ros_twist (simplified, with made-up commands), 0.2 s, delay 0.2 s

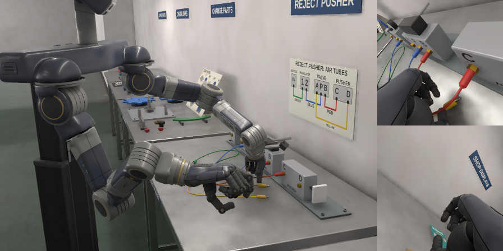R 590 -281 228, 61 0 -79, 75 31 58, 14, tips 17 26 106, 17 67 107, 6 44 75, -10 40 66, -22 39 59. L 498 343 24, 0 -1 -100, 16 -99 1, 10, tips 17 -29 107, 18 -65 108, 6 -43 74, -10 -40 66, -21 -39 59. Base. Camera 802 -1098 631, -36 90 -25, 93 36 -4

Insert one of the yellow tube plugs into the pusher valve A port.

right_twist: {linear: {x: 0.000, y: 0.000, z: 0.000}, angular: {x: 0.00, y: 0.00, z: 0.00}}
right_gripper: {position: 0.014}
right_thumb: {thumb_x: 0.000, thumb_y: 0.000, thumb_z: 0.000}
right_index: {index_x: 0.000, index_y: 0.000, index_z: 0.000}
right_middle: {middle_x: 0.000, middle_y: 0.000, middle_z: 0.000}
right_ring: {ring_x: 0.000, ring_y: 0.000, ring_z: 0.000}
right_little: {little_x: 0.000, little_y: 0.000, little_z: 0.000}
left_twist: {linear: {x: 0.018, y: -0.089, z: 0.097}, angular: {x: 0.12, y: -0.52, z: 0.00}}
left_gripper: {position: 0.010}
left_thumb: {thumb_x: 0.000, thumb_y: 0.000, thumb_z: 0.000}
left_index: {index_x: 0.000, index_y: 0.000, index_z: 0.000}
left_middle: {middle_x: 0.000, middle_y: 0.000, middle_z: 0.000}
left_ring: {ring_x: 0.000, ring_y: 0.000, ring_z: 0.000}
left_little: {little_x: 0.000, little_y: 0.000, little_z: 0.000}
cmd_vel: {linear: {x: 0.000, y: 0.000}, angular: {z: 0.00}}
